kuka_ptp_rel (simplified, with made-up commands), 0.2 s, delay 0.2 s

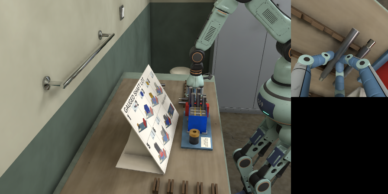R joints 14 32 116 4 24 -89, 408 -108 39, 0 0 -100, 32 95 0, 8, tips 0 -21 146, 3 5 145, -7 5 143. Torso joints 280. Base. Camera 873 1107 750, -15 -87 -47, -98 18 -3

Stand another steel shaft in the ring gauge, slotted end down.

PTP_REL {A1 0.04, A2 -3.85, A3 1.00, A4 -0.18, A5 2.13, A6 0.68}
GRIP(13.9)
